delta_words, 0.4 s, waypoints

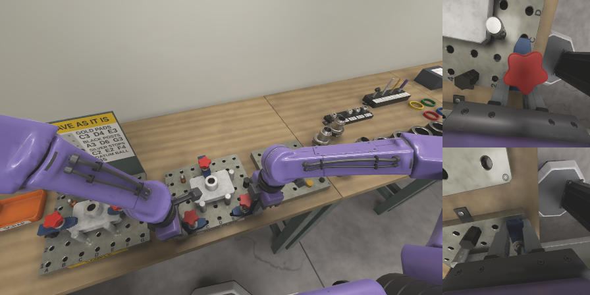R 105 574 258, -17 98 -5, 30 0 -95, 28. L -116 574 187, 17 98 6, 30 0 -95, 28. Base. Camera 589, 0 76 65, 100 0 0

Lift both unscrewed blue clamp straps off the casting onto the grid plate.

R down 1 away 1 tipaway 0 open 14 L near 1 tipaway 0 open 14 B500500500
